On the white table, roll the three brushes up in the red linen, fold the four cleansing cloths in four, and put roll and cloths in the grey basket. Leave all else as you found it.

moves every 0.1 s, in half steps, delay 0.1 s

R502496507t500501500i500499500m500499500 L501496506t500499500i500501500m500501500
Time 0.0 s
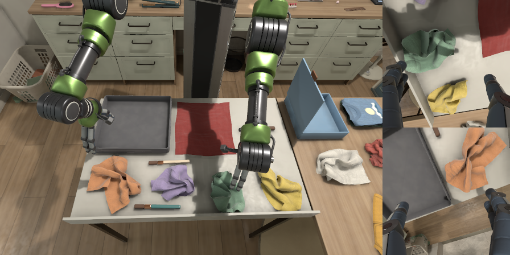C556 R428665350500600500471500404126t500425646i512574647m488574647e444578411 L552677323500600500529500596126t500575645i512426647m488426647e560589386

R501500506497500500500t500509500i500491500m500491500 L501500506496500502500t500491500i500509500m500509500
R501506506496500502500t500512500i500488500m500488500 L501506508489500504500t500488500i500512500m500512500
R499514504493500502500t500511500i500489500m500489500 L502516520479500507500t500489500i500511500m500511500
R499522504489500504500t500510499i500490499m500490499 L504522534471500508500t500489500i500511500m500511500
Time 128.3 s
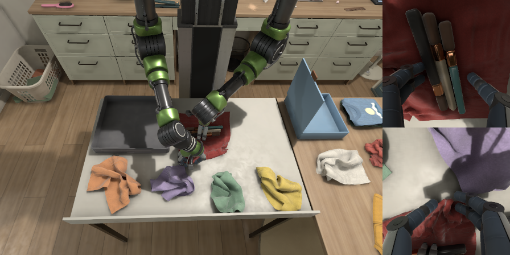C556 R510708342500600500400500498028t500477646i512522647m488522647e470623419 L524709383500600499522501598072t500546646i512456647m488456647e579623421

R500496500 L500494500497500500500
R500488500500498500500 L501486498494498501500
R500480500 L501476498493496499500
R499476502 L500472500490496500500
R499474502 L500468503490496500500
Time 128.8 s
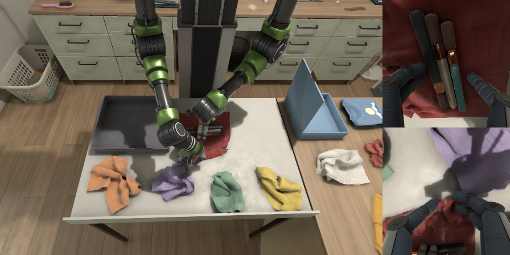C556 R510707341500600500400500497028t500477646i512522647m488522647e470623420 L524708382500600497521503598072t500546646i512456647m488456647e581623422

R499476502 L500468503490496500500
R500478500 L500474503493496499500
L502484501
hold
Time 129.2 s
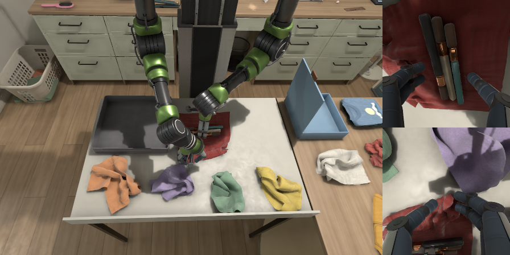C556 R509703341500600500400500497028t500477646i512522647m488522647e470623421 L524703382500600492519508598072t500546646i512456647m488456647e583622424

R500498503
hold
hold
hold
R498492512 L505496507499492502500t500497500i500504500m500504500
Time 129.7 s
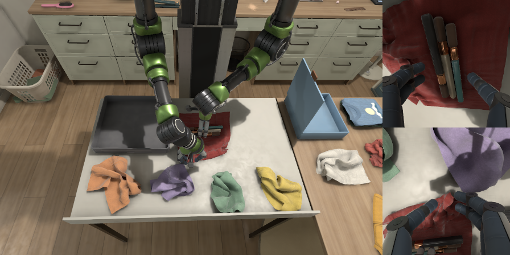C556 R509702341500600500400500497028t500477646i512522647m488522647e470623421 L524702382500600491518509598072t500546646i512456647m488456647e584622425

R495486522 L511492509498482503500t500489500i500512500m500512500
R493478535 L518488512499470504500
R490472545 L524484514498460506500t500488500i500512500m500512500
R489470553500502500500 L526482516498456506500t500488500i500512500m500512500
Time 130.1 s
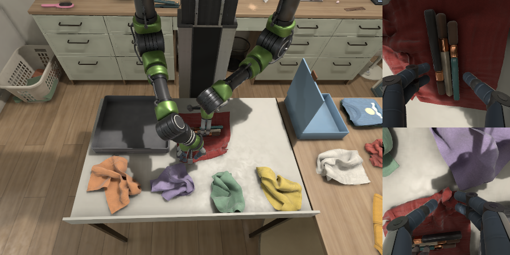C556 R509700345500600500400500497028t500477646i512522647m488522647e469622424 L526701383500600491507509599053t500536646i512466647m488466647e586622427

R488470557 L529482518498452506500t500494500i500504500m500504500
R488474560 L528484520499452504500t500495498i500504499m500504499
R488478560 L528486520499452504500t500496500i500504500m500504500
R489486563 L528488520499452504500t500496499i500502499m500503499
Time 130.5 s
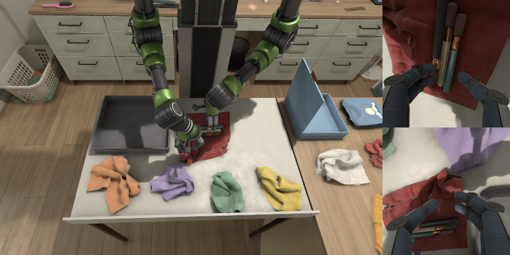C556 R507696354500600500400500498028t500477646i512522647m488522647e466621433 L531698386499599490481510598037t500527645i512473646m488473647e592621434

R490492561 L527488521499452504500t500494499i500504499m500504499
R491496562 L527490521499452504500t500498500i500503500m500503500
R493500563 L525492523499454504500t500498500i500501500m500501500
R492502565500498500500 L525496523499454504500t500501501i500501501m500501501
